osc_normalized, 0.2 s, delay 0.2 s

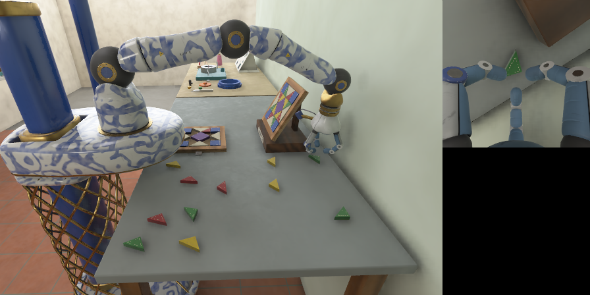R 697 47 40, 1 11 -99, 92 40 5, 30, tips 0 -23 132, 20 11 132, -20 12 132. Base. Camera 346 -689 470, 1 87 -49, 100 -2 -1

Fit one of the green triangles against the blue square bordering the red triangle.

[0.000, 0.000, -0.081, 0.000, 0.000, 0.000, 0.57, 0.000, 0.000, 0.000, 0.000, 0.000, 0.000, 0.000, 0.000, 0.000, 0.000, 0.000, 0.000]
